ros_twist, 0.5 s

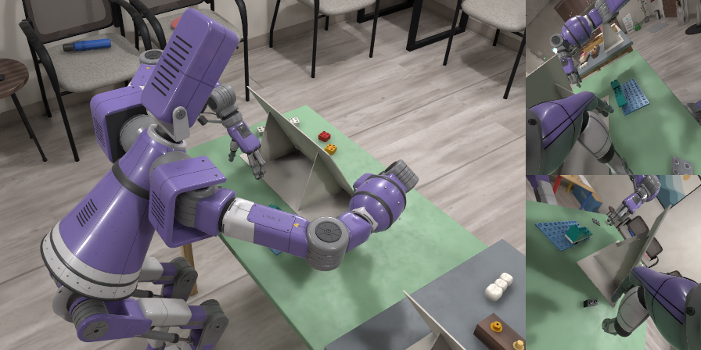R 585 -267 821, 25 4 -97, -14 99 0, 20, tips 15 22 124, 15 71 125, 6 43 74, -10 40 66. L 378 62 831, 0 0 -100, -27 96 0, 96, tips 15 12 123, 24 -105 124, 7 -106 125, -10 -40 66. Base. Camera -279 -1068 1913, 41 64 -65, 84 -54 -1

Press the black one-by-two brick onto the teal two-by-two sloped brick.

right_twist: {linear: {x: -0.007, y: 0.010, z: -0.015}, angular: {x: 0.07, y: -0.26, z: 0.43}}
right_gripper: {position: 0.020}
right_thumb: {thumb_x: 0.000, thumb_y: 0.000, thumb_z: 0.000}
right_index: {index_x: 0.000, index_y: 0.000, index_z: 0.000}
right_middle: {middle_x: 0.000, middle_y: 0.000, middle_z: 0.000}
right_ring: {ring_x: 0.000, ring_y: 0.000, ring_z: 0.000}
left_twist: {linear: {x: 0.000, y: 0.000, z: 0.000}, angular: {x: 0.00, y: 0.00, z: 0.00}}
left_gripper: {position: 0.096}
left_thumb: {thumb_x: 0.000, thumb_y: 0.000, thumb_z: 0.000}
left_index: {index_x: 0.000, index_y: 0.000, index_z: 0.000}
left_middle: {middle_x: 0.000, middle_y: 0.000, middle_z: 0.000}
left_ring: {ring_x: 0.000, ring_y: 0.000, ring_z: 0.000}
cmd_vel: {linear: {x: 0.000, y: 0.000}, angular: {z: 0.000}}
